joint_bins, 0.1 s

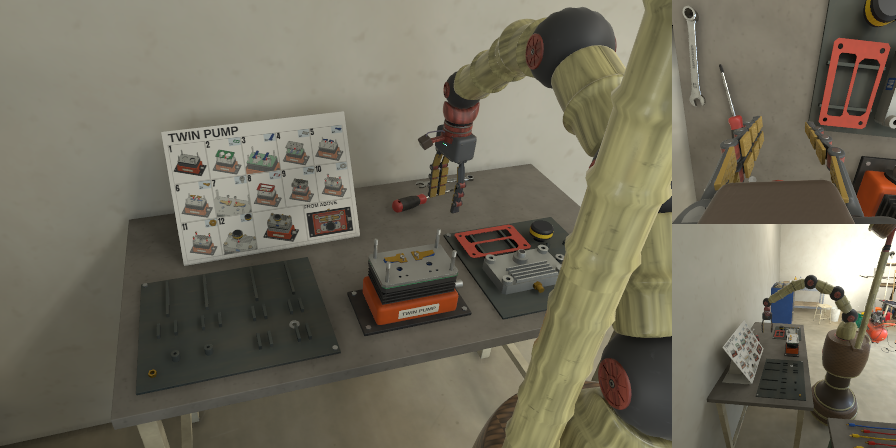R joints 2 38 22 64 1 55 73, 758 -18 879, 1 1 -100, -97 -25 -1, 69. Torso joints 175. Base. Camera -275 417 1582, 80 -12 -59, -15 -99 0

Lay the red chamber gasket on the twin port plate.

132 120 132 138 127 123 129 204 128 128 128 128
